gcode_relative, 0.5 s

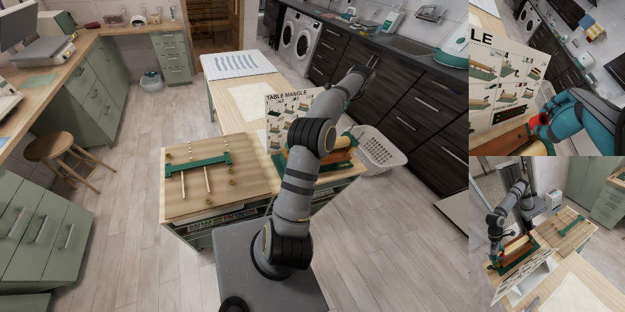R 475 -429 254, 0 1 -100, 50 -86 -1, 16, tips 12 23 104, 19 52 105, 3 50 106. Base. Head -13 52. Camera 12 141 685, 60 -14 -79, -23 -97 0

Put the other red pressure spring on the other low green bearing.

G91 G1 X-15.9 Y-17.1 Z8.5 A0.0 B0.0 C0.0 S1.1
